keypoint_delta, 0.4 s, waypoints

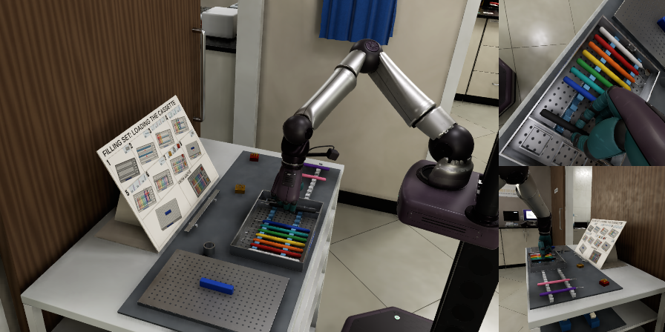R 161 735 1108, 14 88 45, -28 47 -83, 0, tips 15 37 124, 17 58 125, 7 45 62, -10 42 56, -22 42 51. Base. Camera 1646, 2 48 88, 100 -5 0

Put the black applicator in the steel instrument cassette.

R500520504503498503499502496t501510497i501491497m500499500r500499501l500500500 B500500500
